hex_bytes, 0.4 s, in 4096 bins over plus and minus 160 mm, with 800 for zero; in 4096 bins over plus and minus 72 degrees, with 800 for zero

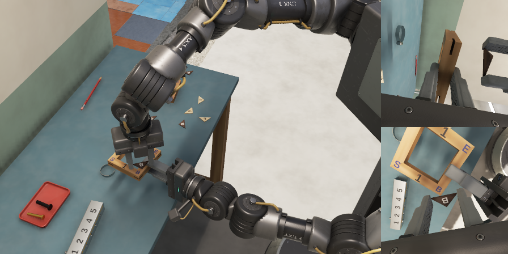R -115 833 673, -1 100 7, 97 -1 25, 38. L -101 889 706, -85 0 52, 0 -100 0, 19. Camera 1014, 1 73 69, 100 -1 0

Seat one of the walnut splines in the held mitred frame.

7597BD9B6805802819FF7800800800800800800FFF
